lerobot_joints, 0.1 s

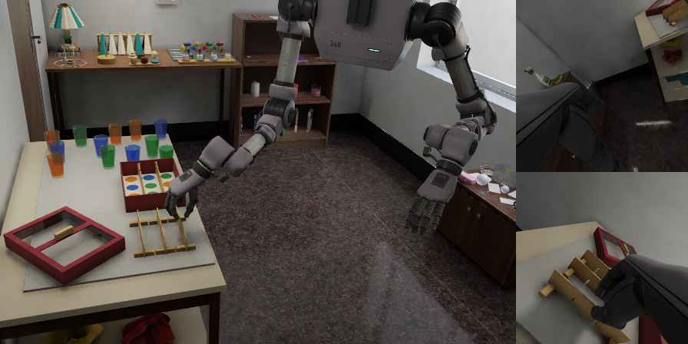R joints 8 0 73 -31 -51 49, 529 -335 80, 5 -6 -100, 80 -59 8, 16, tips 15 31 124, 22 62 125, 5 62 125, -11 40 66, -27 37 59. L joints -26 28 130 24 -63 2, 349 320 193, 0 0 -100, -96 28 0, 96, tips 15 12 123, 26 -105 124, 5 -106 125, -16 -106 122, -40 -102 103. Torso joints 603. Base. Camera 1550 394 862, -81 -38 -45, -45 89 6
{"right_j1.pos": 8.3, "right_j2.pos": -0.3, "right_j3.pos": 73.3, "right_j4.pos": -31.5, "right_j5.pos": -51.0, "right_j6.pos": 49.3, "right_grip.pos": 16, "right_thumb_x.pos": 15.1, "right_thumb_y.pos": 31.5, "right_thumb_z.pos": 124.4, "right_index_x.pos": 21.8, "right_index_y.pos": 62.3, "right_index_z.pos": 125.1, "right_middle_x.pos": 5.0, "right_middle_y.pos": 61.9, "right_middle_z.pos": 124.8, "right_ring_x.pos": -11.3, "right_ring_y.pos": 40.1, "right_ring_z.pos": 66.0, "right_little_x.pos": -27.0, "right_little_y.pos": 37.4, "right_little_z.pos": 59.3, "left_j1.pos": -25.8, "left_j2.pos": 28.5, "left_j3.pos": 129.8, "left_j4.pos": 24.5, "left_j5.pos": -62.8, "left_j6.pos": 2.2, "left_grip.pos": 100, "left_thumb_x.pos": 15.0, "left_thumb_y.pos": 12.0, "left_thumb_z.pos": 123.1, "left_index_x.pos": 25.9, "left_index_y.pos": -105.4, "left_index_z.pos": 124.4, "left_middle_x.pos": 5.0, "left_middle_y.pos": -106.2, "left_middle_z.pos": 125.3, "left_ring_x.pos": -16.1, "left_ring_y.pos": -106.3, "left_ring_z.pos": 121.7, "left_little_x.pos": -39.7, "left_little_y.pos": -102.0, "left_little_z.pos": 103.2, "t1.pos": 603.1, "forward.pos": 0.0, "left.pos": 0.0, "turn_left.pos": 0.0}

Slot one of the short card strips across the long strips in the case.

{"right_j1.pos": 8.8, "right_j2.pos": -0.2, "right_j3.pos": 71.4, "right_j4.pos": -32.1, "right_j5.pos": -49.7, "right_j6.pos": 50.3, "right_grip.pos": 8, "right_thumb_x.pos": 15.0, "right_thumb_y.pos": 36.2, "right_thumb_z.pos": 124.4, "right_index_x.pos": 21.8, "right_index_y.pos": 58.5, "right_index_z.pos": 125.1, "right_middle_x.pos": 5.0, "right_middle_y.pos": 58.1, "right_middle_z.pos": 124.8, "right_ring_x.pos": -11.5, "right_ring_y.pos": 40.1, "right_ring_z.pos": 66.2, "right_little_x.pos": -27.5, "right_little_y.pos": 37.4, "right_little_z.pos": 58.9, "left_j1.pos": -25.8, "left_j2.pos": 28.5, "left_j3.pos": 129.8, "left_j4.pos": 24.5, "left_j5.pos": -62.8, "left_j6.pos": 2.2, "left_grip.pos": 100, "left_thumb_x.pos": 15.0, "left_thumb_y.pos": 12.0, "left_thumb_z.pos": 123.1, "left_index_x.pos": 25.9, "left_index_y.pos": -105.4, "left_index_z.pos": 124.4, "left_middle_x.pos": 5.0, "left_middle_y.pos": -106.2, "left_middle_z.pos": 125.3, "left_ring_x.pos": -16.1, "left_ring_y.pos": -106.3, "left_ring_z.pos": 121.7, "left_little_x.pos": -39.7, "left_little_y.pos": -102.0, "left_little_z.pos": 103.2, "t1.pos": 603.1, "forward.pos": 0.0, "left.pos": 0.0, "turn_left.pos": 0.0}
